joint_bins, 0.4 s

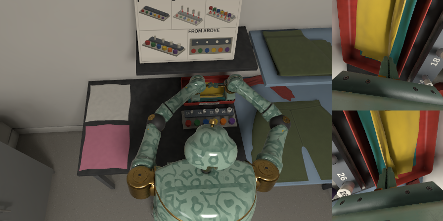R joints 88 39 -68 88 99 -107 -12, 647 -238 38, 25 0 -97, 97 0 25, 2. L joints 87 -8 -61 57 84 -117 3, 648 -46 40, 24 -1 -97, -97 0 -24, 2. Torso joints 173. Base. Camera -40 157 1197, 46 -3 -89, -6 -100 0

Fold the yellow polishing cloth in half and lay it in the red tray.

137 121 121 110 164 105 133 0 134 119 136 104 153 110 127 4 128 128 128 128
